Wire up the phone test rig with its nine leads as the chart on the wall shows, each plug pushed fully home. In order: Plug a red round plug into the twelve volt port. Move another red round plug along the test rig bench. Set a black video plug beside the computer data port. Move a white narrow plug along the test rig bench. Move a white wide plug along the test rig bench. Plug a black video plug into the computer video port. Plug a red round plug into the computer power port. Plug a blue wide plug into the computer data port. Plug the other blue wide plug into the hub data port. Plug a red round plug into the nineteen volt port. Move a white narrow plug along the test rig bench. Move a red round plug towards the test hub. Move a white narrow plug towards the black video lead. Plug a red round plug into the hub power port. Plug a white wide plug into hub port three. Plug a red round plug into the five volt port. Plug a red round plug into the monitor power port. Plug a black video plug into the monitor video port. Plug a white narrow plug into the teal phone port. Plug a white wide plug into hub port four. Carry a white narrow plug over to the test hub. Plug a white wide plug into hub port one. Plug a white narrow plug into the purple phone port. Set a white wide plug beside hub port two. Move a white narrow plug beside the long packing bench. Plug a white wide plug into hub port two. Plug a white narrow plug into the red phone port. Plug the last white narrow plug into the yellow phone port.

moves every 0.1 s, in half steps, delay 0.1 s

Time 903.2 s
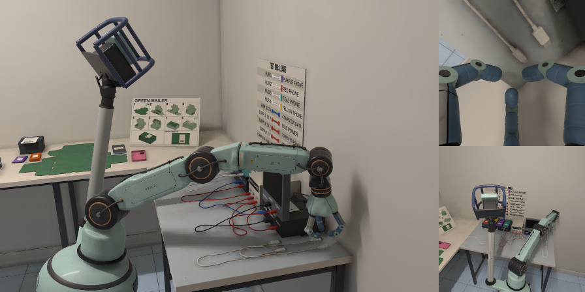C517 R582659528512599507585486552028t500478633i519511632m481511633e490604542

Rt500507503
Rt500510506
Rt500516498
Rt500522488
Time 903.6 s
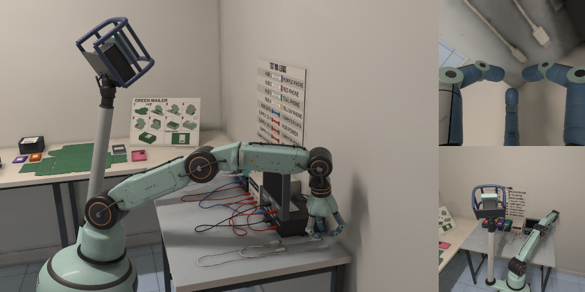C517 R582659528512599508584486552023t500485637i519511632m481511633e490604542

Rt500521487
Rt500520485
Rt500517483
Rt500516482
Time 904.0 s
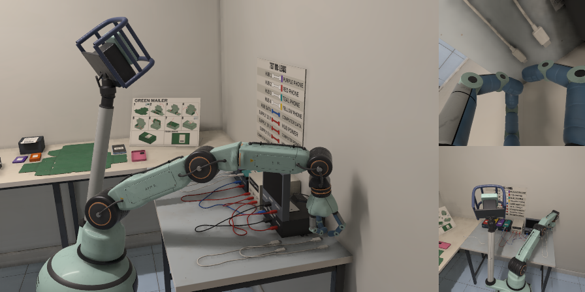C517 R582659528512599508584486552021t500512620i519511632m481511633e490604542

Rt500513483
Rt500508490
hold
Rt500501499
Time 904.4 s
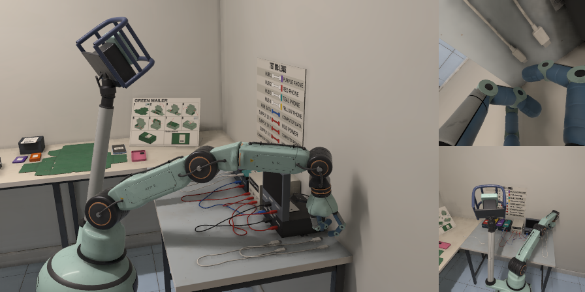C517 R582659528512599508584486552032t500527601i519511632m481511633e490604542

Rt500501501
hold
R500508503t500500501
R500520507
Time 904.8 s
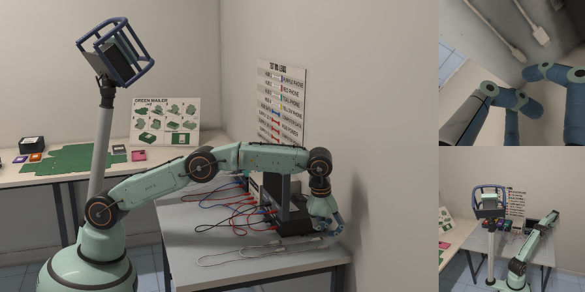C517 R582659528512599508584486552032t500529602i519511632m481511633e490604542

R499534512500502500500
R498544513
R497550510499502502500
R497546508
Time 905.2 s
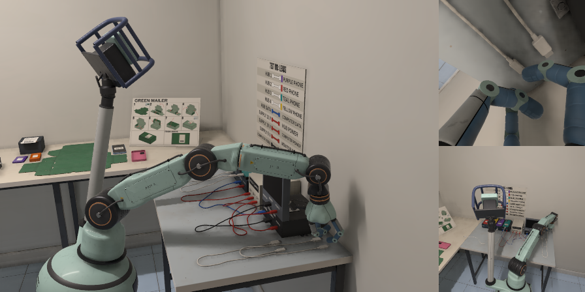C517 R581668530512599507585486551032t500528602i519511632m481511633e489603544

R499536504
R499524502
R500516500
R500510500
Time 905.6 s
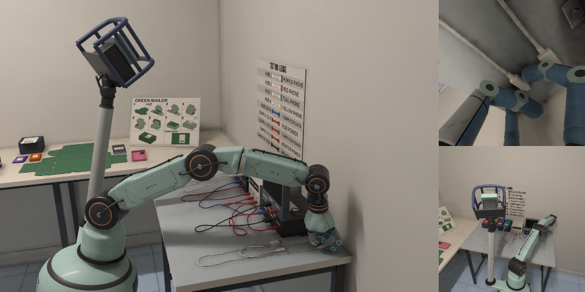C517 R581674531512599507585486550032t500528602i519511632m481511632e490603544

hold
Ri500500501
hold
hold
